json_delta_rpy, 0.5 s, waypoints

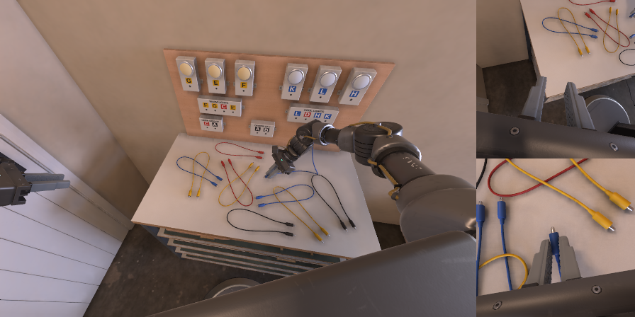R 571 -272 40, -5 57 -82, 100 8 0, 11. L 489 391 336, 44 -50 -74, -75 -67 0, 25. Base. Head -13 50. Camera 126 -17 745, 63 -14 -77, -22 -98 0

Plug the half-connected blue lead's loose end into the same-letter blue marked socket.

{"right": {"position": {"x": -8.0, "y": -80.2, "z": 110.0}, "rotation": {"roll": -2.5, "pitch": 0.1, "yaw": -29.7}, "grip": 0.00}, "left": {"position": {"x": 0.1, "y": -0.6, "z": 0.6}, "rotation": {"roll": 0.1, "pitch": -0.1, "yaw": 0.5}}}
